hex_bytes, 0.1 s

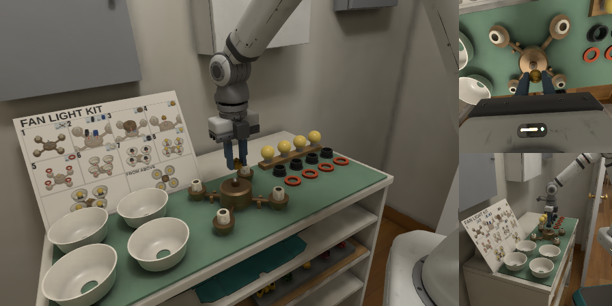R -5 300 574, 0 100 0, 89 0 45, 24. Base. Camera 429, -3 43 90, 100 7 0

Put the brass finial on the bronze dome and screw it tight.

8097F08358007FD7F7FF8800800800
